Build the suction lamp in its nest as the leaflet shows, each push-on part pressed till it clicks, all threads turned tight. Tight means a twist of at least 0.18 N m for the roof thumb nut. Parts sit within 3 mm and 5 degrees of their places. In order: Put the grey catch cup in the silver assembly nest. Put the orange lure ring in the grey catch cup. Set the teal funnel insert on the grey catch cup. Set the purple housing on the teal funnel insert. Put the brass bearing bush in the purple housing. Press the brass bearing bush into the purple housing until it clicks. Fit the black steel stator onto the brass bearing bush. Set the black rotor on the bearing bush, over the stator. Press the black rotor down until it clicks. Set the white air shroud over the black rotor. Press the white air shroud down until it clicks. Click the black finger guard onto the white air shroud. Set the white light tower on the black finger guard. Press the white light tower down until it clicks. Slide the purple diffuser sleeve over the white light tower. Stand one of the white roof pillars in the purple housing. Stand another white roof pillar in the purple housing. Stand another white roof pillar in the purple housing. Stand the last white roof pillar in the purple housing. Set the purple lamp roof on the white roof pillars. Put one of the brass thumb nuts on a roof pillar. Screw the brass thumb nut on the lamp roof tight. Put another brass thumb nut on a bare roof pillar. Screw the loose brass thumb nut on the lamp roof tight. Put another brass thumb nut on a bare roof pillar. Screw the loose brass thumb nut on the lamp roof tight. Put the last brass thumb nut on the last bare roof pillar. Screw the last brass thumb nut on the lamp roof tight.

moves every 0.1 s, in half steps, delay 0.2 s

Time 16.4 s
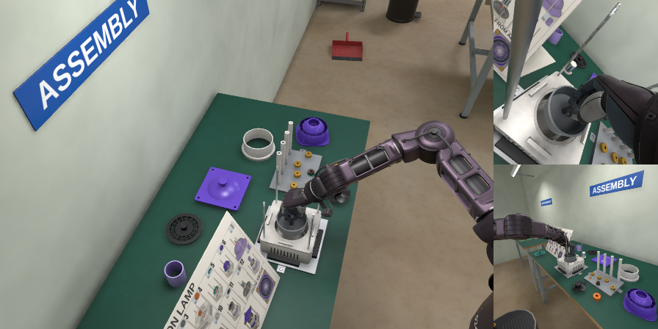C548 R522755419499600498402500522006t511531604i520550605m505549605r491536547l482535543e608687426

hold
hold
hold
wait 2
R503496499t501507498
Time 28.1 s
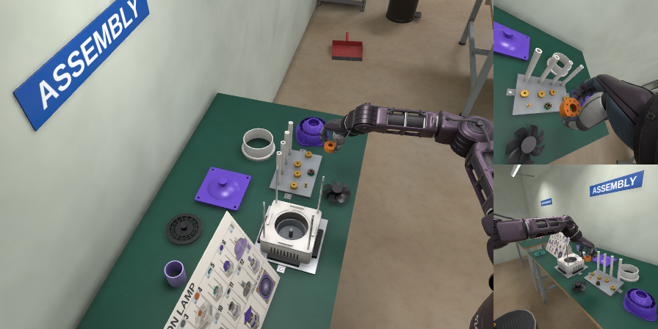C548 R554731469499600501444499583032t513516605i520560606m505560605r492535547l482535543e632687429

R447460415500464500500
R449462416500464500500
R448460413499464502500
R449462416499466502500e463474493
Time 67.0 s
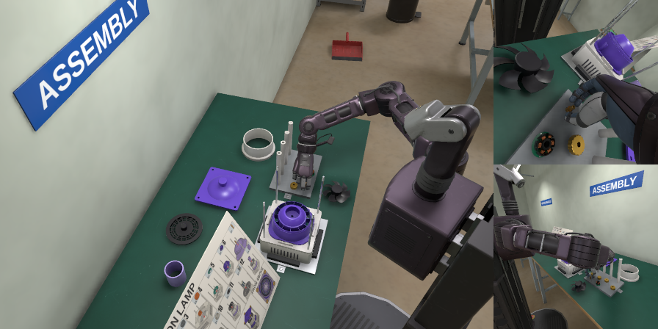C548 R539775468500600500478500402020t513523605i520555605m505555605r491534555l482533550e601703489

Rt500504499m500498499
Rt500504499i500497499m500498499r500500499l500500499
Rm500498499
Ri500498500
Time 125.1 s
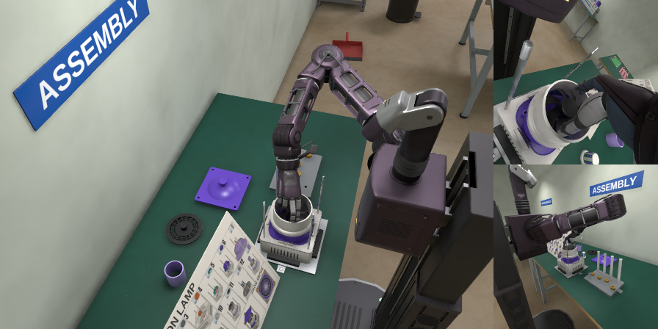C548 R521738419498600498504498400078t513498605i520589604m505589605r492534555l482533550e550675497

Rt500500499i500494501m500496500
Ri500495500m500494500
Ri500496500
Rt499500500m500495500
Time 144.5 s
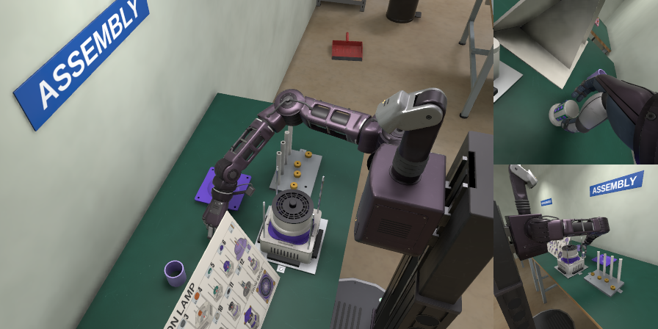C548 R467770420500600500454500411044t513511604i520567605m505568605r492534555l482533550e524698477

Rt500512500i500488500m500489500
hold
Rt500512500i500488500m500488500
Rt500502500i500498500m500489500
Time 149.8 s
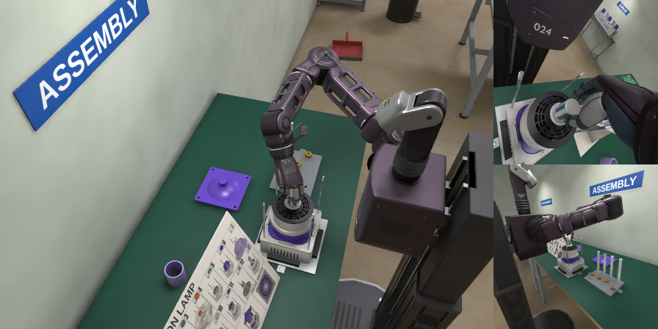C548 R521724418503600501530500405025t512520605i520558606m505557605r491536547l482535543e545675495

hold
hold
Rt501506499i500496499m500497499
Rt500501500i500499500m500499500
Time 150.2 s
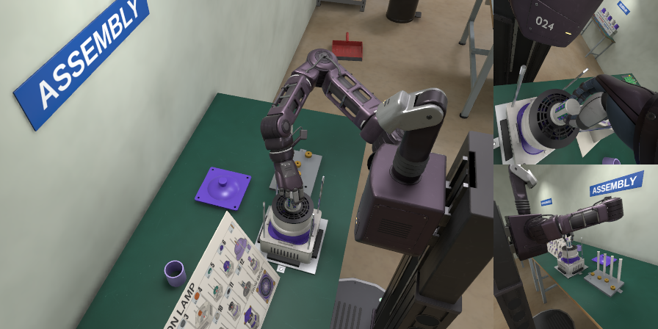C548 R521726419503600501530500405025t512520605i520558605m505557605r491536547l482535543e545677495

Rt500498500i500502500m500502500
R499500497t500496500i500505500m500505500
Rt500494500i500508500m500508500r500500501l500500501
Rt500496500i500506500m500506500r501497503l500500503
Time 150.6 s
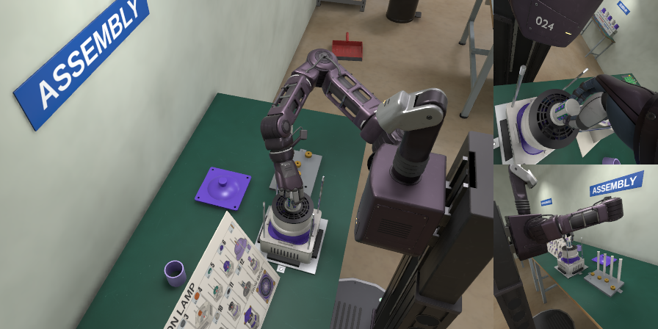C548 R521726419503600501530500405029t512517605i520559606m505558605r491536547l482535543e545677495

Ri500503500r500498505l501498504
Rr500499503l500499503
R501498498i500499500r500500502l501498503
R501492498t500501500r500500502
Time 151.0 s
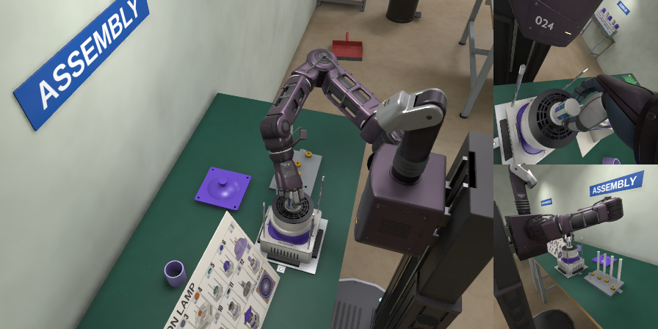C548 R521726418503600501530500405040t512513605i520566606m505565605r492534551l482534546e545677495

R502486496t500507500i500493500m500494500r500500504l501499503
R502480496t500513500i500487500m500488500l500500502
R501480498499500502500t500512500i500488500m501488500
R503486499498500504500t501507498i499497499m500498499
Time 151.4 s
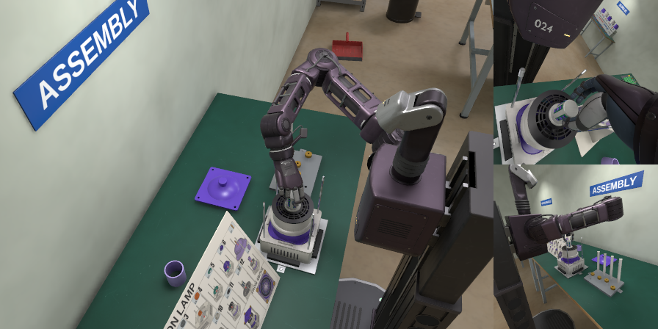C548 R521724418503600501530500405033t512516605i520562606m505562605r492534554l482532549e545676495

R504494497498500504500t501509497i499495498m500497498r500500499l500500499
Rt501509498i499495499m500496499r500500498l500500498
R501500498t500499501i500498500m500497501r500500501l501500500
Rt501508498i499496499m500496499r500500501
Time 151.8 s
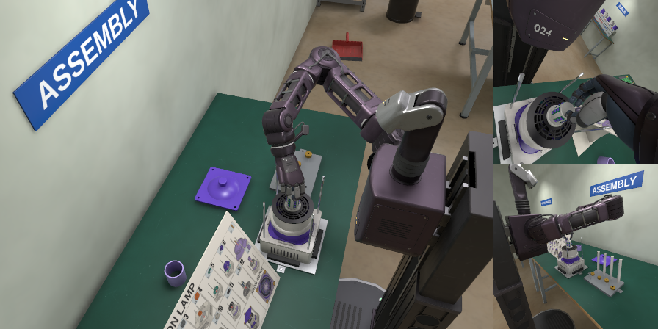C548 R521722419501600500530500404012t513529603i520552604m505554604r492534555l482533550e546675495

Rt503527486i498486494m499486493r500501499l500501499
Rt500505498i500498499m500497499r500501500l500501500
Rt499488504i501505502m500505503r500500501l500500501
Rt499486505m501507504
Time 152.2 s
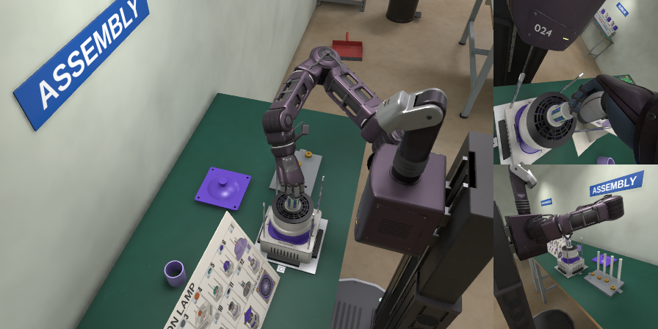C548 R521722419501600500530500404000t514541599i519546603m505545601r492534554l482533549e546675495

R501506498
R501512498
R501514498
R501520498i500501500
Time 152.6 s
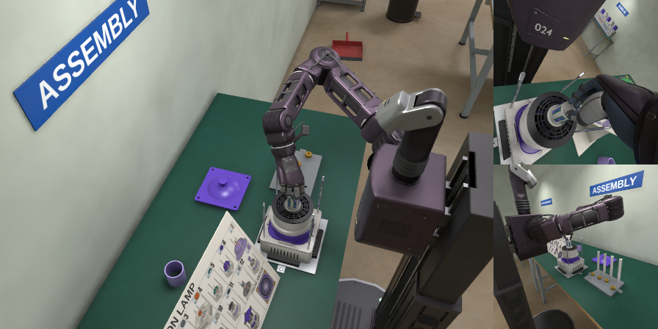C548 R521723419501600500530500404011t513528604i520551605m505551605r492534556l482533550e546675495

R499524497
R499528497
R499528497
Rm500502501
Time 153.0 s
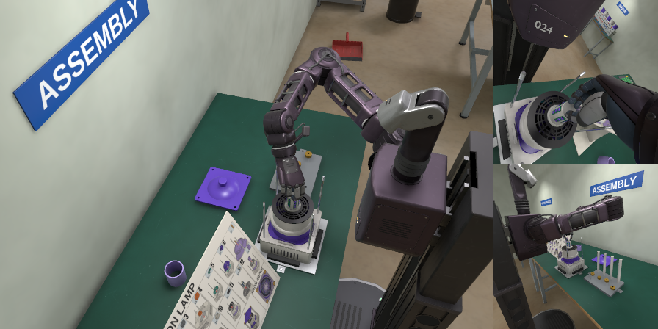C548 R521723419500600500529500404011t512527604i520551605m505551605r492534556l482533550e546676496

Ri501502501
hold
R498526499498498499500
R498518499t500500501i501503501
R500506500m500503501e504498502
R500484500
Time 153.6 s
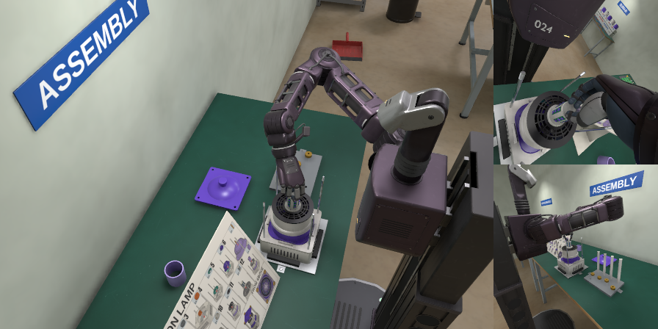C548 R521723418499600500530501404011t513527604i520550605m505551605r492534556l482533550e546676495

R501460498t500499501i500503501
R502456496i499500500m500499500
R502468496i499499500
R499484497t500500499
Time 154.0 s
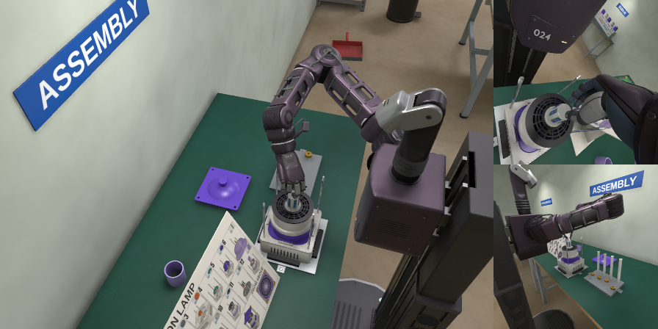C548 R521718419500600500530500405014t513527605i520554606m505553606r492534556l482533550e547674495

Ri500499500
hold
hold
B500501501
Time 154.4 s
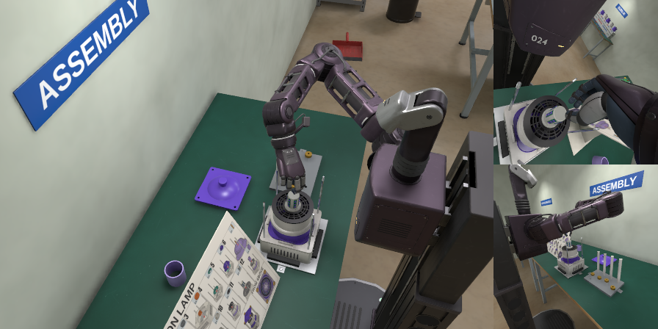C548 R521715419500600500530500405013t513527604i520552606m505552606r492534556l482533550e547672495

B501505508
B502513522
B504522538
B505530551
B506536560
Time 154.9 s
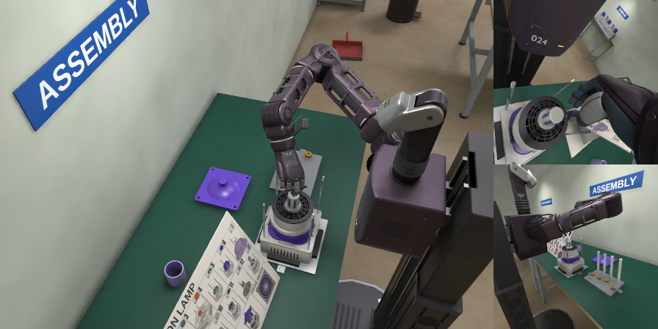C548 R519715415500600499533499406013t513527604i520552606m505552606r492534556l482533550e543672491

B506540567
B505540569
R504500500 B505539568
B505536561
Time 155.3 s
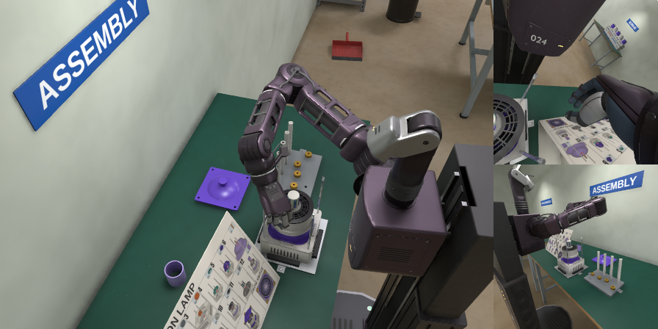C548 R508715388500600500549500413013t513527604i520552606m505552606r492534556l482533550e518672468

B505532553
B504524541
B503515526
B501506511
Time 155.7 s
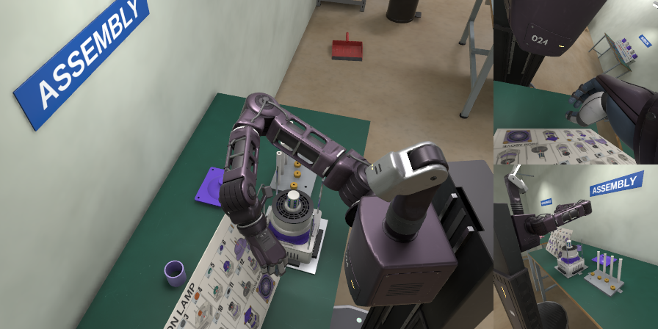C548 R503715358500600500565500424013t513527604i520552606m505552606r492534556l482533550e498672439

hold
hold
hold
hold
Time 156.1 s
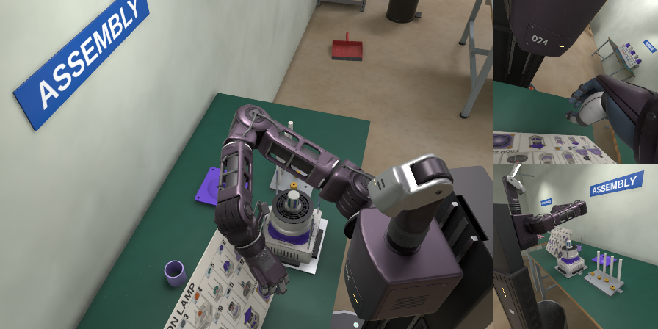C548 R502715350500600500568500427013t513527604i520552606m505552606r492534556l482533550e493672431

hold
hold
hold
R501484498t500494501i500506500m500506500
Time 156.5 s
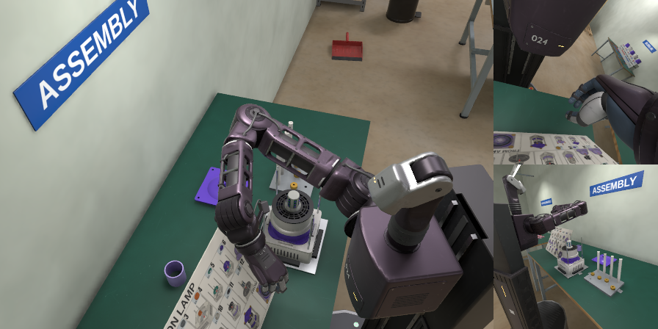C548 R502715351500600500568500427013t513527604i520552606m505552606r492534556l482533550e493672431

R495468502500502500500t500482501i500518500m500518500
R473458513500512500500t500473500i500526500m500527500
R448456527500522500500
R429468538500530500500i500511499m500511499
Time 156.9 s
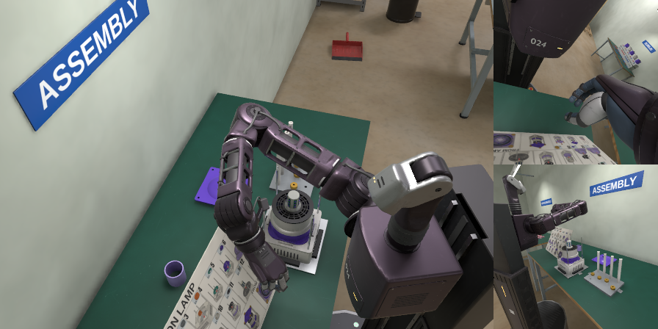C548 R502712351500600500568500426026t513520605i520559606m505559606r492534556l482533550e494671431

R418488542502534501500e522502531
R416502543502536501500e520506528
R416508543502536501500e515510523
R415510544500534500500e512512520
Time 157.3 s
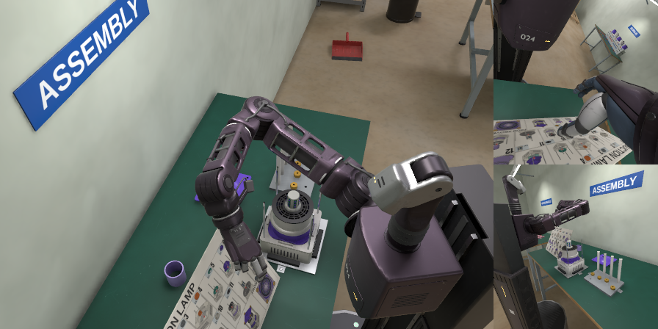C548 R488705359500600500551499414067t513499604i520579605m505579605r492534556l482533550e498671437

R415508544500534500500
R415508544501536503500
R416508543501536503500
R415510544502536501500
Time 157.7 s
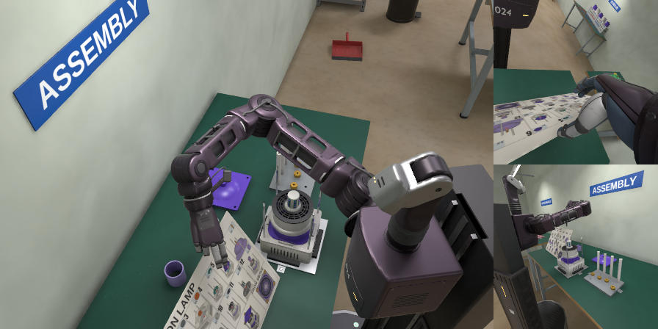C548 R469707369501600499527499404068t513499604i520580605m505579605r492534556l482533550e501673441

R418514543502534501500
R418526542502534501500e492510494
R423542537501532503500e488514492
R435564530501526503500e489526495
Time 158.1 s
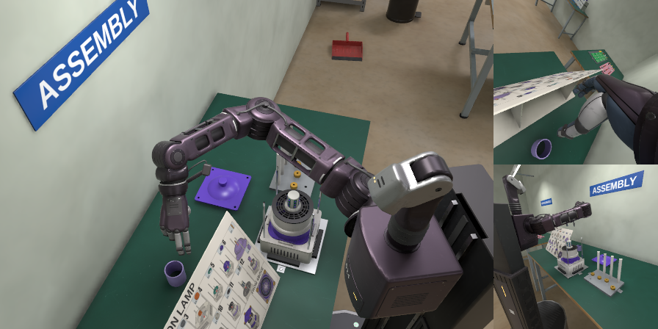C548 R450709380501600500501500400068t513499604i520580605m505579605r492534556l482533550e500676441

R452580523502520501500e489532495
R471592512502512501500e492538498
R487598504501506503500e493542501
R496600500
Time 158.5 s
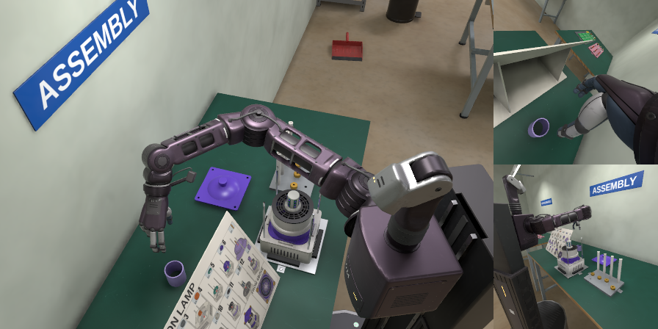C548 R436722387501600500481500402068t513499604i520580605m505579605r492534556l482533550e497681439

R501600498
R504598497
R504590497
R501568498e496532494
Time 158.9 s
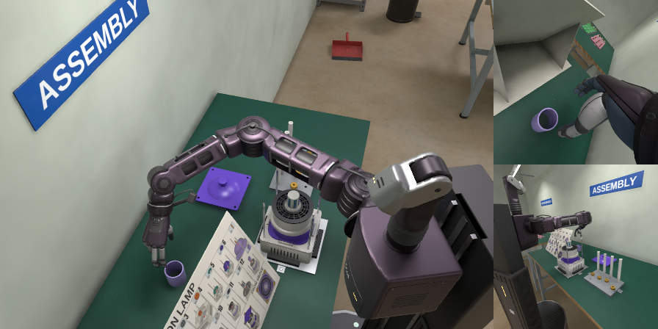C548 R434744388500600500478500402068t513499604i520580605m505579605r492534556l482533550e495690439

R501544498500502500500e498518495
R503518499e497504496
hold
hold
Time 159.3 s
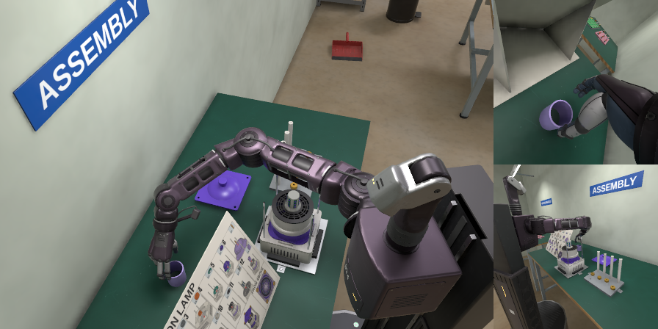C548 R434760388500600500478500402068t513499604i520580605m505579605r492534556l482533550e494698438

hold
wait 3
R503496499
hold
hold
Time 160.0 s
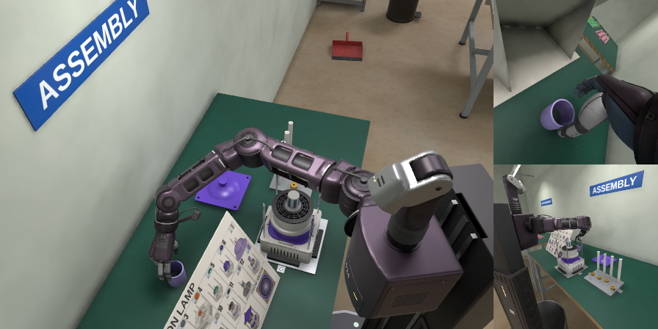C548 R434761388500600500478500403068t513499604i520580605m505579605r492534556l482533550e494698438

hold
R502510496
R502520496
R501528498
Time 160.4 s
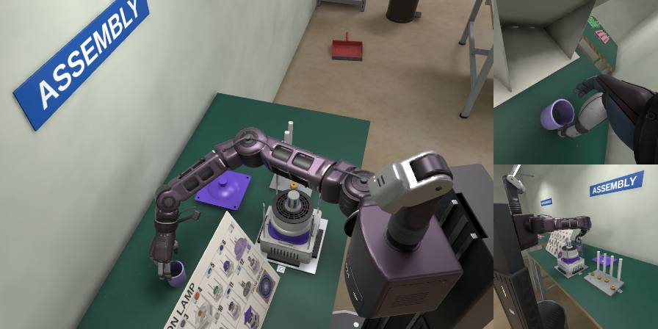C548 R434760388500600500478500403068t513499604i520580605m505579605r492534556l482533550e494697438

R503532499
R504530497
R502522496
R502512496
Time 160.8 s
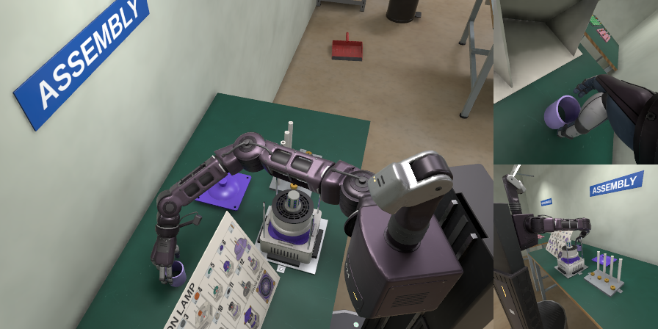C548 R434767388500600500478500403068t513499604i520580605m505579605r492534556l482533550e494701437

hold
hold
Rt500507500i500494500m500494500
Rt500513500i500488500m500488500
Rt500512500i500488500m500488500
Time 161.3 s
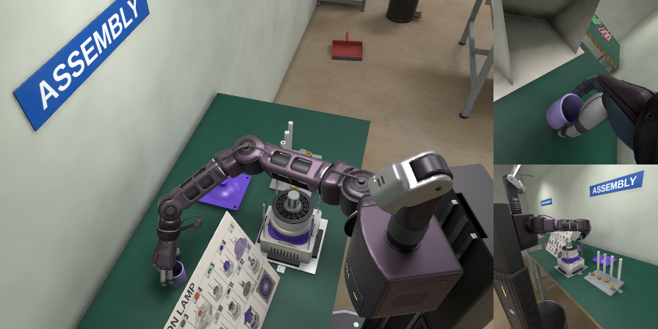C548 R434769388500600500478500403068t513499604i520579605m505579605r492534556l482533550e494703436

Rt500512500i500488500m500488500
Rt500502500i499500500m499500500
Rt500508500i499499500m500499499r500500499l500500499
Rt501513499i499497500m500497499r500500497l500500498
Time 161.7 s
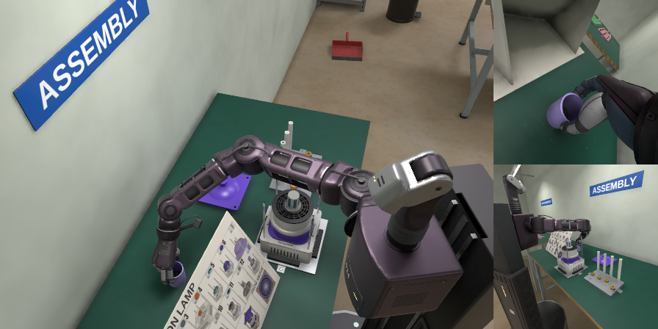C548 R434769388500600500478500403050t513506605i520568606m506569606r492534556l482533550e494703436

Rt501513499i500495500m500495499l501500498
Rt501513499i500493499m500493499l501500498
Rr500500498l501500498
Rt500512499r500500498
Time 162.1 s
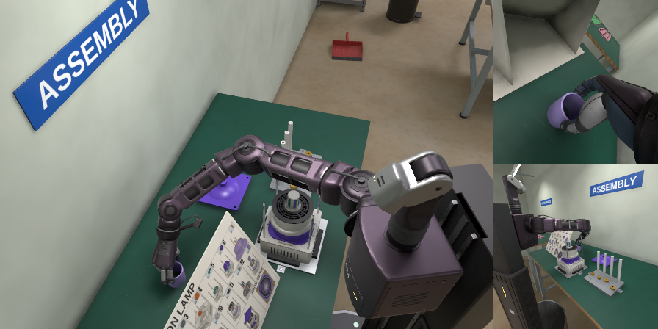C548 R434769388500600500478500403049t513509605i520570606m505571605r492534553l482533548e494703436

R503492499r500500498l500500498
R503484499
R501474498r500500498l500500498
R501470498
